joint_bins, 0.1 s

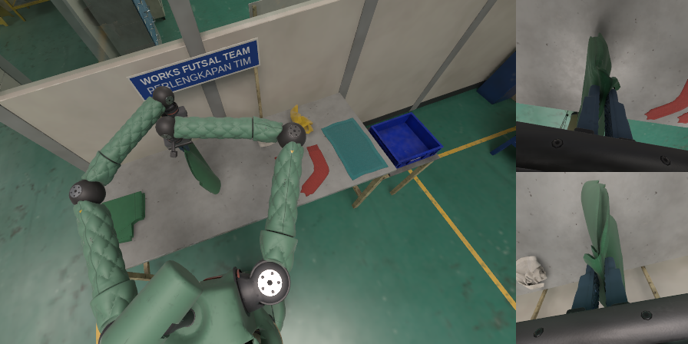R joints 101 34 -84 106 92 -96 75, 759 -65 1281, 17 -1 -99, 6 100 0, 9. L joints 98 13 -82 71 96 -103 -124, 890 -73 1281, -5 0 -100, -6 -100 0, 9. Torso joints 768. Base. Camera 45 -273 2160, 46 -8 -88, -33 -94 -9

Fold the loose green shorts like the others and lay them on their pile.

126 124 127 127 126 129 131 12 126 132 128 132 127 128 127 10 128 128 128 128
